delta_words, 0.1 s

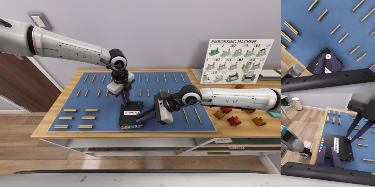R -6 444 209, -71 71 0, -1 0 100, 20. L -85 440 310, 0 100 0, 59 0 81, 21. Base. Head 0 50. Camera 1354, 0 77 64, 100 0 0

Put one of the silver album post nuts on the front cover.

R right 1 down 3 near 1 L down 4 close 10 E501500
